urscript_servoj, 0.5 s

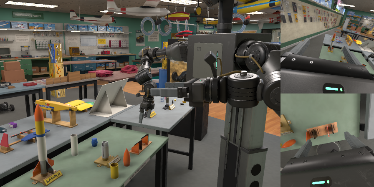R joints 77 75 -120 136 -62 -42 9, 266 -441 185, 12 -13 -98, -71 -70 0, 109. L joints 4 52 26 135 -51 0 -101, 482 313 537, 74 -67 -7, -67 -74 -4, 110. Torso joints 869. Base. Camera 747 910 668, -31 -93 -22, -95 32 0
servoj([1.3356, 1.3175, -2.0932, 2.3815, -1.0796, -0.7352, 0.1658]) # right
rq_move(3) # right
servoj([0.0749, 0.9062, 0.4484, 2.3579, -0.8917, 0.0084, -1.7545]) # left
rq_move(0) # left
set_torso([0.869])
set_base([0.000, 0.000, 0.0000])

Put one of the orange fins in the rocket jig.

servoj([1.1604, 1.2565, -2.1519, 2.1979, -0.7408, -0.7935, -0.0802]) # right
rq_move(196) # right
servoj([0.0737, 0.9066, 0.4503, 2.3580, -0.8917, 0.0096, -1.7539]) # left
set_base([0.000, 0.000, -0.0003])
